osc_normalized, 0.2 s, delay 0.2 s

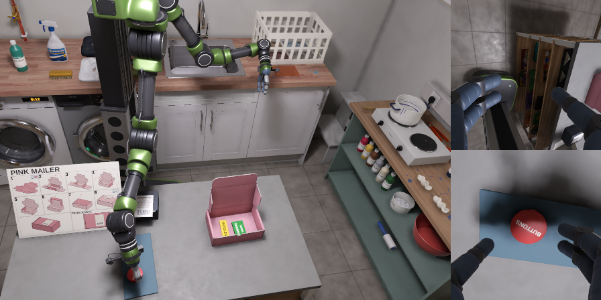R 76 -770 75, 0 0 -100, -50 86 0, 77, tips 0 -48 145, 12 46 146, -12 46 147. L 613 211 250, 2 -44 -90, 14 -89 44, 60, tips 0 40 146, 12 -38 147, -12 -38 147. Base. Camera 306 -1389 1354, 6 71 -70, 100 0 9

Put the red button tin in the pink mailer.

[-0.005, 0.001, -0.099, 0.000, 0.000, 0.000, -0.23, 0.000, 0.000, 0.000, 0.000, 0.000, 0.000, 0.000, 0.000, 0.000, 0.000, 0.000, 0.000, 0.000, 0.000, 0.000, 0.05, 0.000, 0.000, 0.000, 0.000, 0.000, 0.000, 0.000, 0.000, 0.000, 0.000, 0.000, 0.000]
